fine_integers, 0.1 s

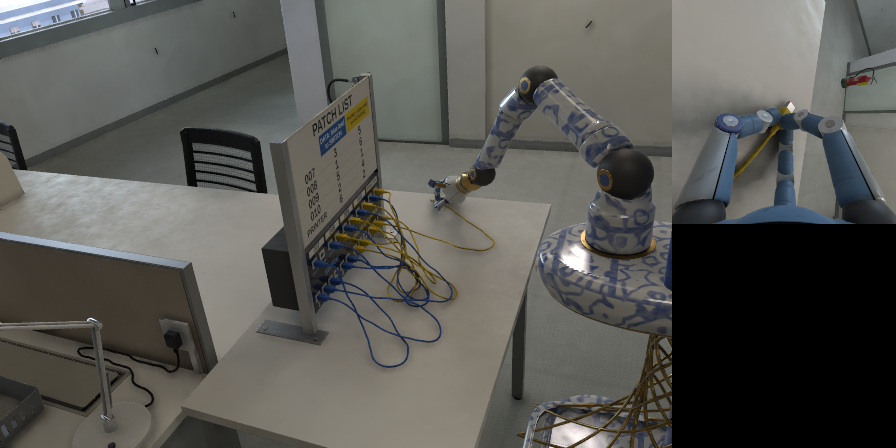R 601 -386 17, 67 -42 -61, -21 -90 39, 5, tips 0 -13 144, 3 2 139, -11 9 146. Base. Camera 61 1359 938, 41 -78 -47, -90 -41 -12
60135,-38636,1700,24780,-552,10404,461,0,-1281,14449,315,192,13924,-1088,946,14570,0,0,0

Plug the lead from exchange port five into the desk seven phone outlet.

60102,-38598,2369,24855,-543,10335,448,0,440,13423,-879,-507,13224,1215,-1050,12569,11,-4,-2
